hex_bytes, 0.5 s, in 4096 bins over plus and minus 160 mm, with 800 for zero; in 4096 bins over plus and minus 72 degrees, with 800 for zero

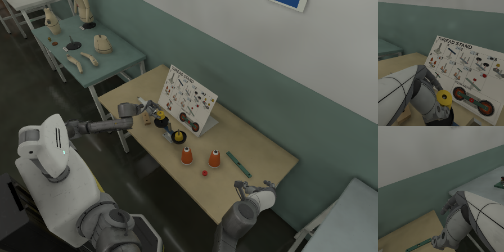R 246 800 393, -2 64 76, 100 0 2, 38, tips 12 13 134, 16 88 136, 7 47 80, -11 43 71. L -183 1045 978, 72 69 -3, -5 0 -100, 25, tips 14 -20 134, 17 -74 135, 7 -48 68, -11 -47 60. Base. Camera 1192, 0 77 64, 100 0 0

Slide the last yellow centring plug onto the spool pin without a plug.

800800800800800800A28800800800800800800800800800800800800651801996800800800E6880D800800800800800800800800800800800800800800
